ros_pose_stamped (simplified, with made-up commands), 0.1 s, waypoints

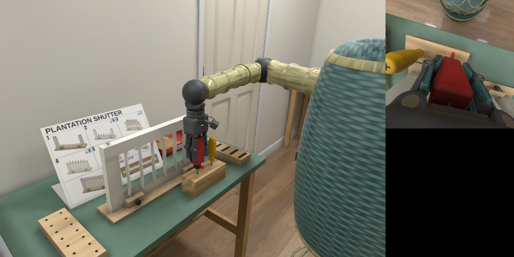R 557 -76 161, -3 -3 -100, 20 98 -4, 42. Base. Camera 113 673 623, 48 -78 -39, -85 -53 0
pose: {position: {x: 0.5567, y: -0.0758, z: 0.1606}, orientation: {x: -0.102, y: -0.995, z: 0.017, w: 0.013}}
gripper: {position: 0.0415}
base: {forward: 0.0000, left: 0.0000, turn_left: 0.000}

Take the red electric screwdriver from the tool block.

pose: {position: {x: 0.5562, y: -0.0764, z: 0.1613}, orientation: {x: -0.102, y: -0.995, z: 0.016, w: 0.013}}
gripper: {position: 0.0318}
base: {forward: -0.0001, left: 0.0000, turn_left: 0.000}
